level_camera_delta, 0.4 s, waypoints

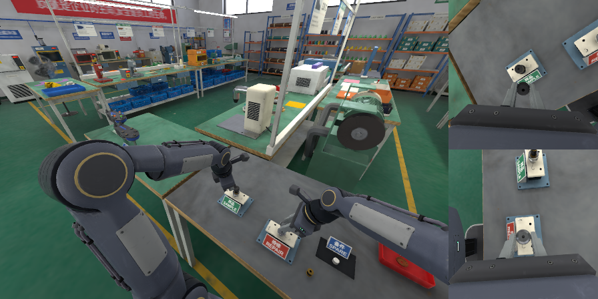R 222 552 329, -35 90 27, 61 0 80, 31. L 23 500 473, 21 93 31, 26 25 -93, 24. Base. Camera 666, 0 57 82, 100 0 0

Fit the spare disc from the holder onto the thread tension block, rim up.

R499509500500500500494 L500500500500500500492 B500500500
